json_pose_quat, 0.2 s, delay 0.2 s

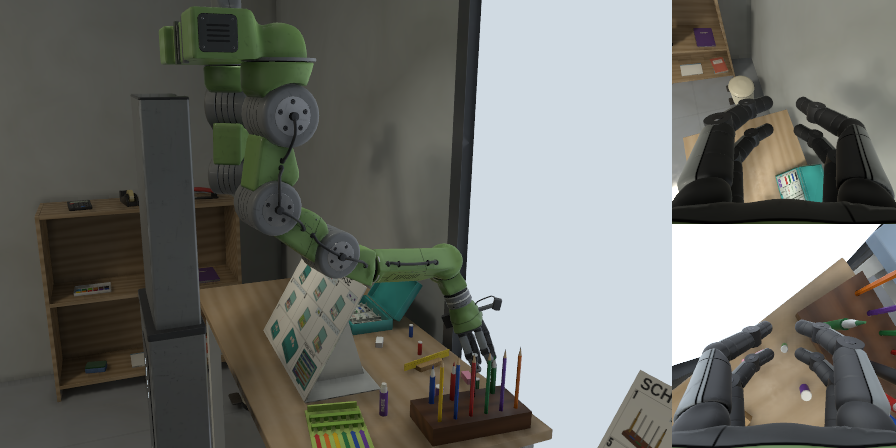R 565 -204 847, 34 -25 -91, -59 -81 0, 25, tips 18 -20 147, 18 21 147, -18 21 146, -18 -21 146. L 379 621 1321, 42 61 -67, 90 -35 25, 25, tips 18 21 147, 18 -20 147, -18 -20 147, -18 20 147. Base. Camera -227 -1258 1489, 36 90 -24, 93 -37 0
{"right": {"position": [0.565, -0.204, 0.847], "rotation": [0.069, 0.928, -0.304, 0.205], "gripper": 0.025, "thumb": [0.018, -0.020, 0.147], "index": [0.018, 0.021, 0.147], "middle": [-0.018, 0.021, 0.146], "ring": [-0.018, -0.021, 0.146]}, "left": {"position": [0.379, 0.621, 1.321], "rotation": [0.125, -0.726, -0.556, -0.385], "gripper": 0.025, "thumb": [0.018, 0.021, 0.147], "index": [0.018, -0.020, 0.147], "middle": [-0.018, -0.020, 0.147], "ring": [-0.018, 0.020, 0.147]}, "base": [0.000, 0.000, 0.000]}

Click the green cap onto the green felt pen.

{"right": {"position": [0.565, -0.203, 0.805], "middle": [-0.018, 0.021, 0.147], "ring": [-0.018, -0.021, 0.147]}, "left": {"index": [0.018, -0.021, 0.147], "middle": [-0.018, -0.021, 0.147], "ring": [-0.018, 0.021, 0.147]}}
